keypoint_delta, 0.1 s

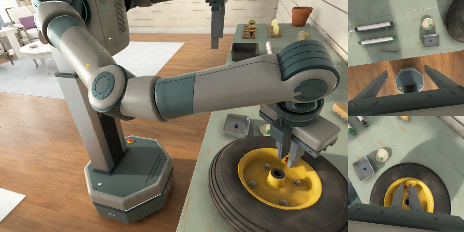R 241 374 346, 24 94 24, 46 11 -88, 17. L 146 216 794, 0 100 0, -30 0 -95, 128. Camera 469, -4 57 82, 100 7 0

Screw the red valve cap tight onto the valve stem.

R500500501485508484516491515 L500500500500500500500500500
